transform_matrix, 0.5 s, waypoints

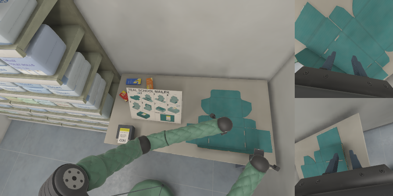R 907 -96 85, 44 6 -89, -64 -67 -37, 34. L 824 158 107, 9 7 -99, 97 -24 7, 50. Base. Camera 453 47 1325, 8 45 -89, 83 -53 -19
right matrix: 0.623 -0.644 0.444 0.907 -0.738 -0.672 0.060 -0.096 0.259 -0.365 -0.894 0.085; gripper: 0.034
left matrix: 0.231 0.969 0.088 0.824 0.969 -0.237 0.070 0.158 0.089 0.070 -0.994 0.107; gripper: 0.050
base: 0.000 0.000 0.000

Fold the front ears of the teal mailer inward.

right matrix: 0.612 -0.649 0.452 0.926 -0.740 -0.671 0.038 -0.097 0.278 -0.358 -0.891 0.054; gripper: 0.035
left matrix: -0.428 0.899 0.095 0.724 0.876 0.387 0.288 0.149 0.222 0.206 -0.953 0.119
